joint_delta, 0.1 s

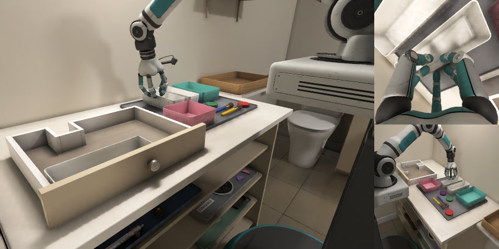R joints -14 51 79 -17 54 -64, 674 93 871, -1 -24 -97, 3 97 -24, 34, tips 0 -25 146, 24 -7 147, 15 21 146, -15 20 146, -24 -8 147. Torso joints 694. Base. Camera -16 703 1103, 59 -71 -38, -76 -65 4

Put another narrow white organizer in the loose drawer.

R500510500498490504491t500504500i495501500m497496500r503496500l505501500 B500500500
